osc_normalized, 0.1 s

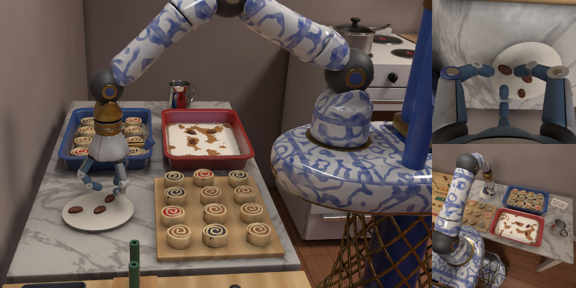R 614 43 35, 0 0 -100, 47 88 0, 37, tips 0 -26 132, 23 13 132, -23 14 132. Base. Camera 539 1087 631, -14 -90 -41, -99 14 5

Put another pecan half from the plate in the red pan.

[-0.002, 0.001, -0.044, 0.001, 0.009, -0.018, 0.47, 0.000, 0.000, 0.000, 0.000, 0.000, 0.000, 0.000, 0.000, 0.000, 0.000, 0.000, 0.000]
